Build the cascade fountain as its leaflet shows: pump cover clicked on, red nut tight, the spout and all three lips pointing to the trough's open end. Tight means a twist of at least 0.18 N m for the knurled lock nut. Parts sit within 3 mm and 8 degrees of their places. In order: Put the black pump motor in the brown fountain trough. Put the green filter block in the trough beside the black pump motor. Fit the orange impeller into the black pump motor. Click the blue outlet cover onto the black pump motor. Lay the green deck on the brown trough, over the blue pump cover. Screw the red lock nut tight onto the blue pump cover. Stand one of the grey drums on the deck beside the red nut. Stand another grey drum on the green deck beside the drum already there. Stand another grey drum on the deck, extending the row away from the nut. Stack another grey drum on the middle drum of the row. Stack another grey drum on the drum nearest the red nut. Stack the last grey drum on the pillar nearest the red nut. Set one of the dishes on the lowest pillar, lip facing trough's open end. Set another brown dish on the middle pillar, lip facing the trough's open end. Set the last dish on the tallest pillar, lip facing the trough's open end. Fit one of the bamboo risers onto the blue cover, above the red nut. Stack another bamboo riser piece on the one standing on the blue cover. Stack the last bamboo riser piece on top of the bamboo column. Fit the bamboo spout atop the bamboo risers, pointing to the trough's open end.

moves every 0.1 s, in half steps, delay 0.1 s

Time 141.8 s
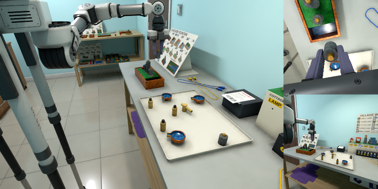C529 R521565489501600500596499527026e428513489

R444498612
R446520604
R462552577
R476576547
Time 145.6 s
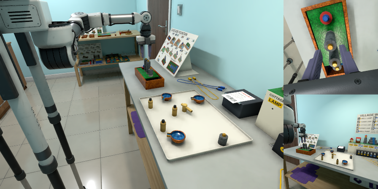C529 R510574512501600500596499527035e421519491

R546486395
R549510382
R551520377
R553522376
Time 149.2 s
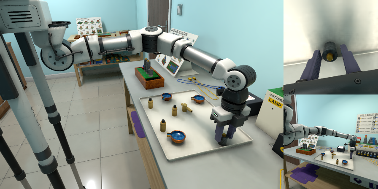C529 R571610358500600500596500527039e511534425

R499500498500500500475
hold
R500500500
hold
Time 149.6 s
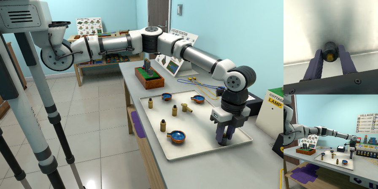C529 R571610358500600500596500527027e511534425

hold
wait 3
R490476520
R480452545
R469446578
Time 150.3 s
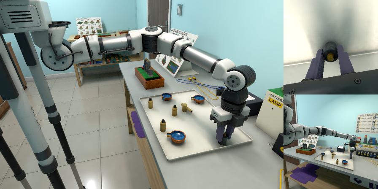C529 R570606361500600500596500527026e509531431

R458456601
R452464615
R449470619e435476603
R450470620e428480598
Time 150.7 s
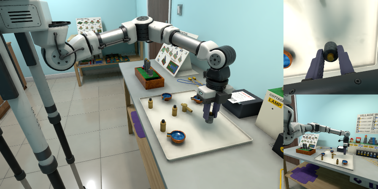C529 R561597383501600500596499527026e498524452

R450472620
R450470620
R449470619
R449472619
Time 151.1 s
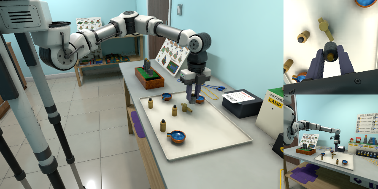C529 R551591408501600500596499527026e481519470

R451472618
R451472618
R449470619e405490547
R449470619e407498541
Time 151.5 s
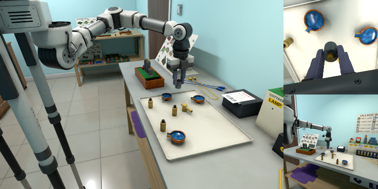C529 R542586430501600500596500527026e466516480

R451472618
R452472620
R452470620
R451470618
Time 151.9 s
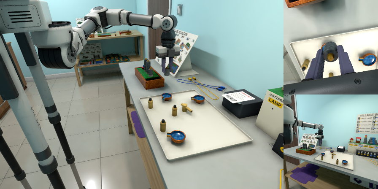C529 R532579456500600500596500527026e446515487

R451472618
R451472618
R451470618
R449472619
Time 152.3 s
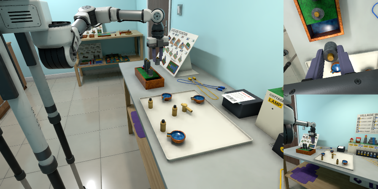C529 R521572485500600500596500527026e428514490

R450474616
R455484607e470512503
R461496593
R473514567
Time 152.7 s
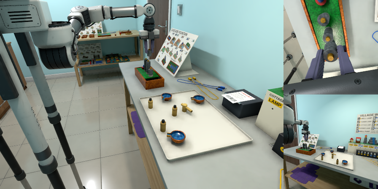C529 R512568506500600500596500527026e422514490

R484524541
R493520517
R498508505
hold
